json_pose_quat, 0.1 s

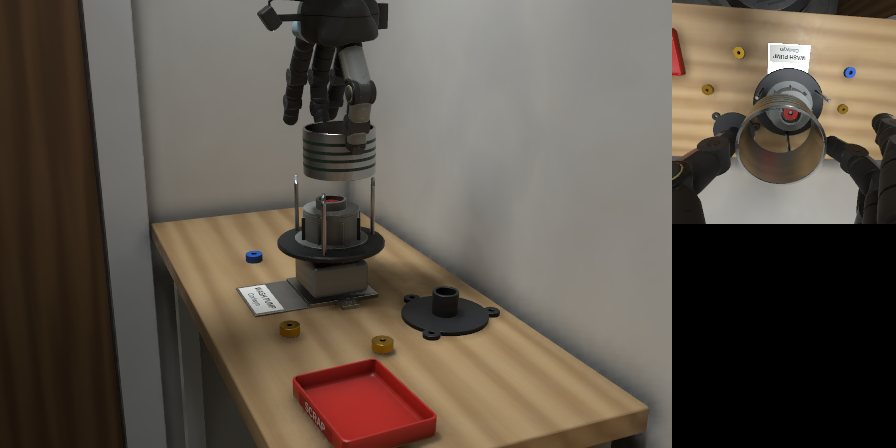R 626 -77 235, 2 4 -100, 26 96 4, 89, tips 0 -60 176, 30 99 175, 0 52 178, -30 104 173. Camera 51 -839 409, 57 76 -31, 80 -60 0
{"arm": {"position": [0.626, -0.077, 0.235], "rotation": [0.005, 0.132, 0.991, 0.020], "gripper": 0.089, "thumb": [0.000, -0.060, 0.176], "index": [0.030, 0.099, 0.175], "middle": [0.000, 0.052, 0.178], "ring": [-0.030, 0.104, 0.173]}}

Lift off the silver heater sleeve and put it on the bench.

{"arm": {"position": [0.625, -0.128, 0.237], "rotation": [0.003, 0.133, 0.991, 0.020], "gripper": 0.074, "thumb": [0.000, -0.043, 0.175], "middle": [0.000, 0.027, 0.175], "ring": [-0.030, 0.108, 0.170]}}
